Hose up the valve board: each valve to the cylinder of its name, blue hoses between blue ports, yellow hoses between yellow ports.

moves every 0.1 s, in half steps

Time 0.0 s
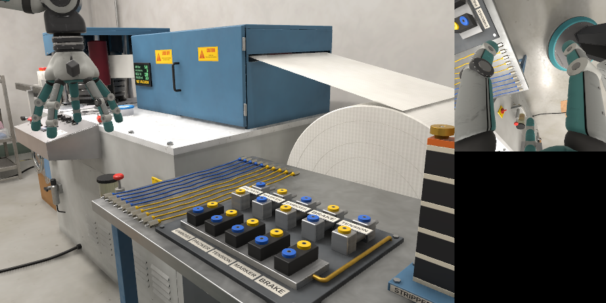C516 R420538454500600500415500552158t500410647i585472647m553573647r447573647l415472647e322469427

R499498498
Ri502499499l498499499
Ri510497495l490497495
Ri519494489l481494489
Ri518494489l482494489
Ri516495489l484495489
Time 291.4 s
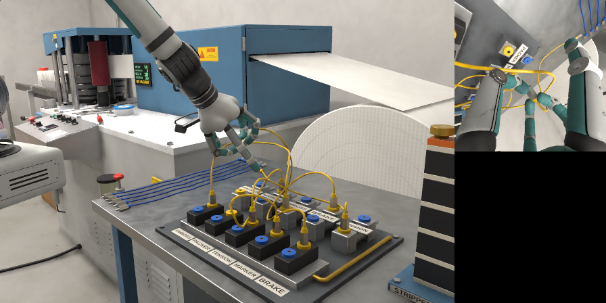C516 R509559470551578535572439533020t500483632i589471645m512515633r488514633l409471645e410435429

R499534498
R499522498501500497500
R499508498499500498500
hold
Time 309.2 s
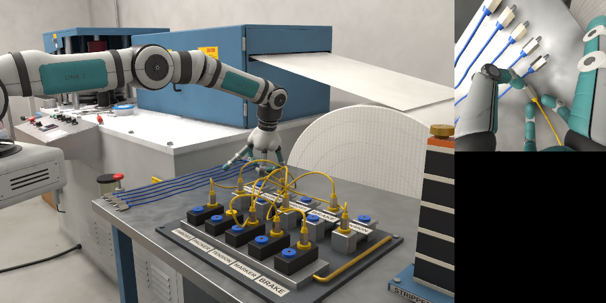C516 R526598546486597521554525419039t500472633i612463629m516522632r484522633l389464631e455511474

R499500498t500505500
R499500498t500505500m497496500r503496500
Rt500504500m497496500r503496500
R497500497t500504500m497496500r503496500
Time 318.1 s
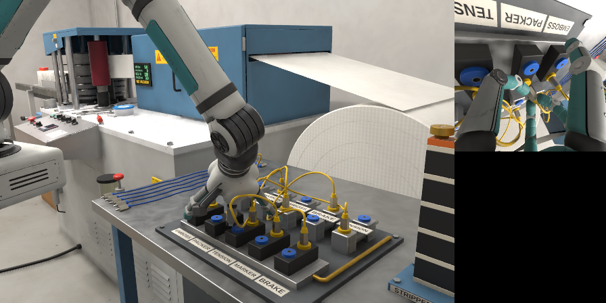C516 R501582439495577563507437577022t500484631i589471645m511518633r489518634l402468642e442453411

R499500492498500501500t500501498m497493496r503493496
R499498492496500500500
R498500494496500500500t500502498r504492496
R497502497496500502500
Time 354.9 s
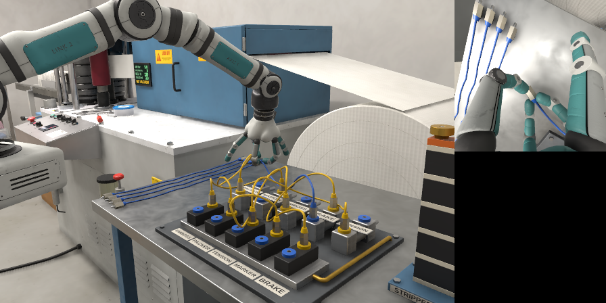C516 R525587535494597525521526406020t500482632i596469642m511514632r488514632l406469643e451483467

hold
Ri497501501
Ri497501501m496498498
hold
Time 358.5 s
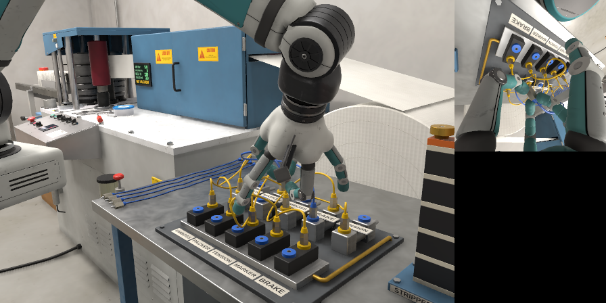C516 R523558397492586551472449581020t500483632i589471645m511515633r489515633l410471645e443458398

R497544499509490501500
R496522502
R496508502
hold
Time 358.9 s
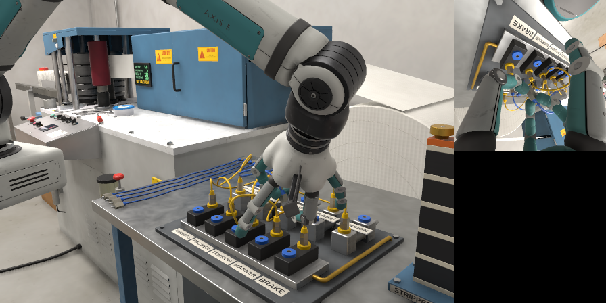C516 R523564397489584554469446578020t500483632i589471645m511515633r489515633l410471645e447462396

hold
hold
hold
hold
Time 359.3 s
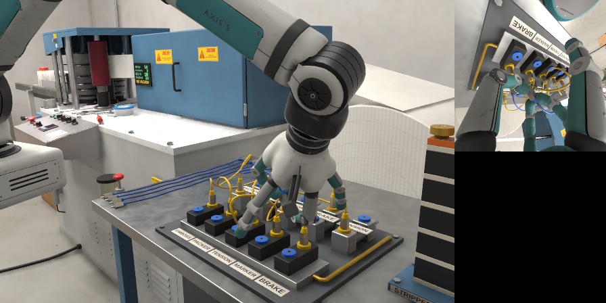C516 R523564397489584554469446578020t500483632i589471645m511515633r489515633l410471645e447462396

R499498503
hold
hold
hold
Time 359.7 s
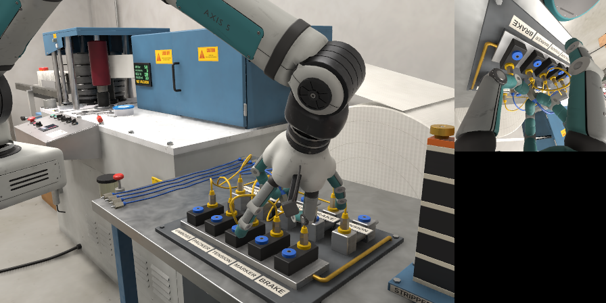C516 R523564397489584554469446578020t500483632i589471645m511515633r489515633l410471645e447462396

hold
R498518501502498499500
R498538501
R499554498
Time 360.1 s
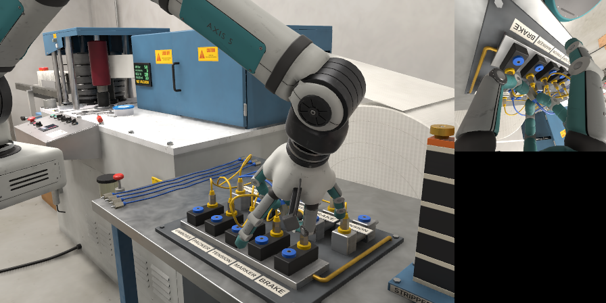C516 R523570397489583554468445577020t500483632i589471645m511515633r489515633l410471645e449464396

R500558500
R498550501
R498534501t500503498
R498520501
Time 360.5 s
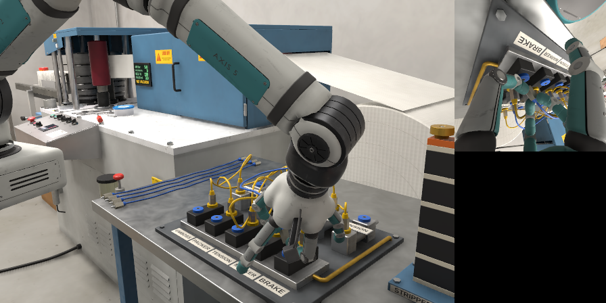C516 R523580397489583554468445577020t500483632i589471645m511515633r489515633l410471645e452469394

R498514501
R499508498
R500504496
hold
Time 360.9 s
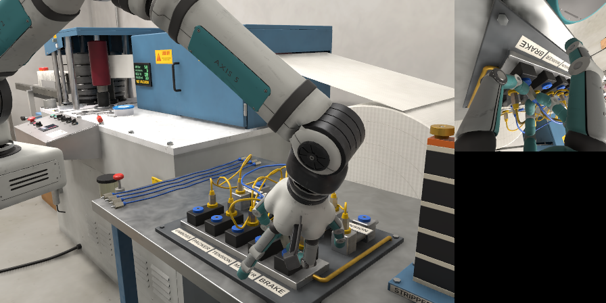C516 R523582396489583554468445577020t500483632i589471645m511515633r488516633l410471645e453471394

R499504498m493498496r506497496
R500504496
R500504496
R500504494t500501499m494496496r507496495
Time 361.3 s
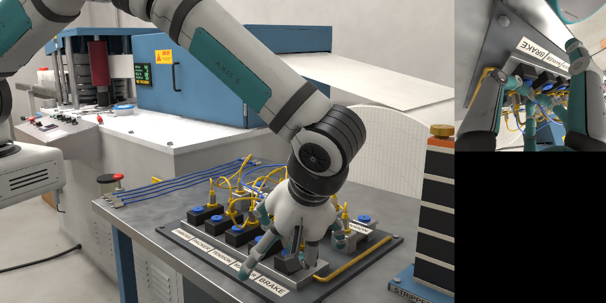C516 R523582396489583554468445577022t500485631i589471645m511518634r488518634l410471645e453471393

R500502494
R500502494t500501499m497493496r504493496
R501502493
R501500493497500499500
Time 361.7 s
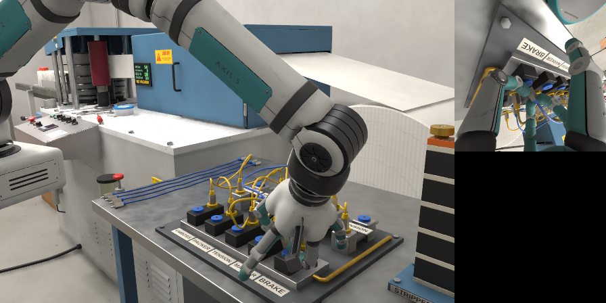C516 R523582395489583554468445577022t500486630i589471645m512518634r487518634l410471645e453472393

R500500494
hold
hold
R500498500500500500500
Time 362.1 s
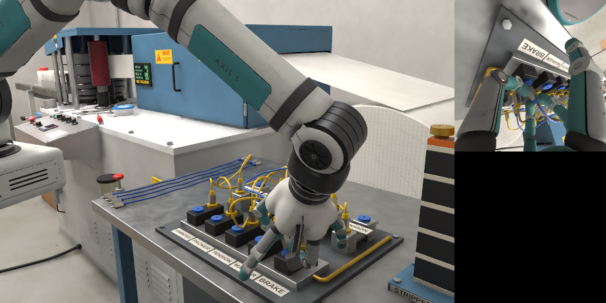C516 R523581395489583554467446577021t500486630i589471645m512517634r488517633l410471645e453471393

hold
hold
hold
hold
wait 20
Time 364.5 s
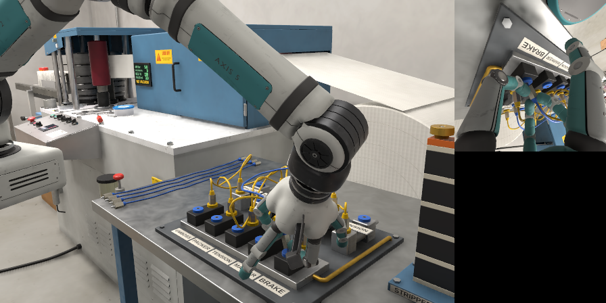C516 R524581395489583554467446577019t500486630i589471645m512515633r488515633l410471645e453471393

R497506499497500499500t500501499m495495496r505495496
R498510496495502498500t500504497m494493494r506493494
R498508496492502497500m494492494
R498506494487500495500
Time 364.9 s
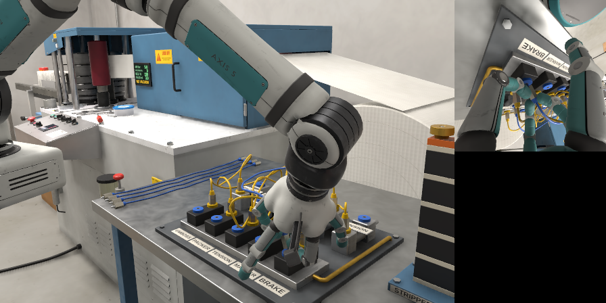C516 R523581395491586551467449580017t500489627i589471645m512515632r488515632l410471645e452470394

R500504496480500493500
R499502498475500491500
R499496503474498494500t500501500m494495497r505495497
R499494507475498497500t500503499
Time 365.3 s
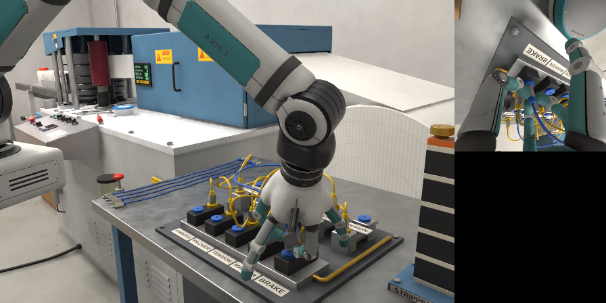C516 R524581394495594535464466587012t500488628i589471645m510510630r489511630l410471645e449463398

R498492505473498498500m495497497r505497498
R499494503471498499500
R501494502471498499500t500504497
R501494502471498497500
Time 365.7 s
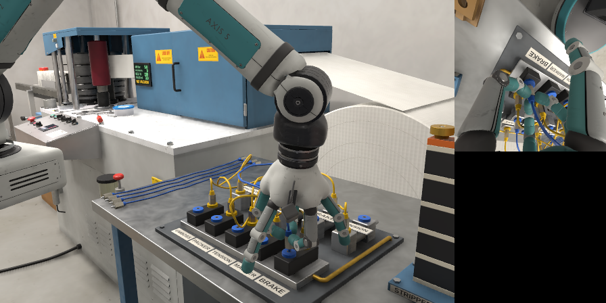C516 R524580394496599514463485592011t500489628i589471645m510510631r489511631l410471645e447459405

R499494503474498494500
R499496503480500493500
R498496501490500496500t500504498m494495496r506495496
hold
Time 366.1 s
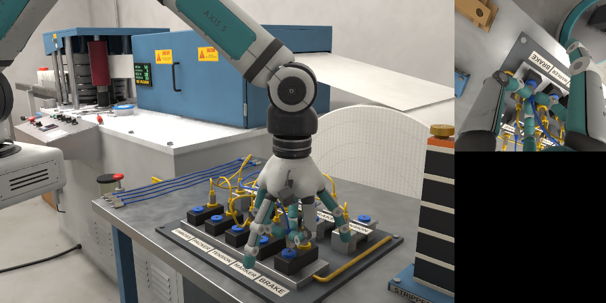C516 R524580394499600502462498592011t500489629i589471645m510510631r490511631l410471645e445456409

hold
hold
Rt500505497m493495495r507495495
hold
hold
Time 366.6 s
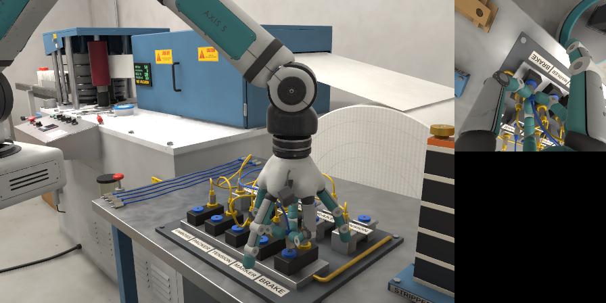C516 R524580394499600502462498592011t500489630i589471645m510510632r490511632l410471645e445456409

R497500499m493494495r507494495
hold
Rm493494494
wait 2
R497498499
R496496500
